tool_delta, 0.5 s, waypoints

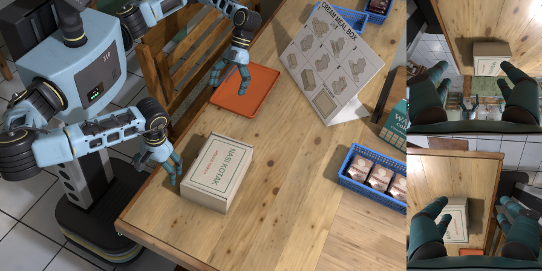R -117 937 675, 0 100 0, -91 0 42, 89, tips 19 -53 131, 19 53 131, -19 52 131, -19 -53 131. L 89 936 1020, -26 82 -51, 89 0 -45, 89, tips 18 53 131, 19 -53 131, -19 -53 131, -19 53 131. Base. Camera 1139, 1 76 65, 100 -1 0

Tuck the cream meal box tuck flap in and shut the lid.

done
